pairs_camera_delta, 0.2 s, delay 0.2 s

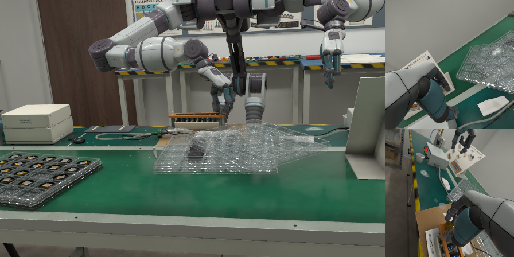R 113 -79 1563, 5 96 27, 62 18 -76, 22, tips 21 37 153, 34 81 155, 9 78 154. L 453 -158 1318, 6 96 26, 18 -27 95, 30, tips 22 -23 153, 22 -93 155, 9 -54 92. Base. Camera 441, -6 -96 -27

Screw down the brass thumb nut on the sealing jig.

R: position x=+0 y=-1 z=+0 rotation rx=-1.9 ry=-34.5 rz=-10.3 grip=+8 thumb thumb_x=+0 thumb_y=-4 thumb_z=+1 index index_x=+0 index_y=+3 index_z=+0 middle middle_x=+0 middle_y=+5 middle_z=+0 | L: position x=+0 y=+0 z=+0 grip=+1 thumb thumb_x=+0 thumb_y=+0 thumb_z=+0 index index_x=+0 index_y=+0 index_z=+0 middle middle_x=+0 middle_y=+0 middle_z=+0 | base forward=+0 left=+0 turn_left=+0.0
